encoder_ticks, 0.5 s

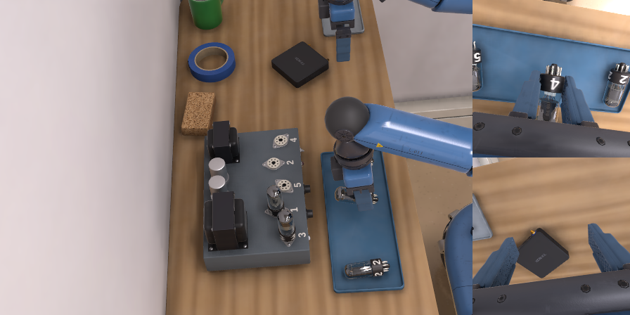R joints 10 15 99 0 -114 -10, 507 -289 117, 0 0 -100, 0 100 0, 94. L joints -14 20 85 0 -113 12, 506 105 78, -15 3 -99, 5 100 2, 31. Torso joints 723. Camera 635 886 1217, 8 -62 -78, -99 2 -11
2159,2217,3175,2048,752,1936,94,1885,2271,3010,2052,765,2184,31,723

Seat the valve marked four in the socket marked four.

2159,2215,3177,2048,752,1936,94,1870,2236,3091,2031,789,2203,0,723
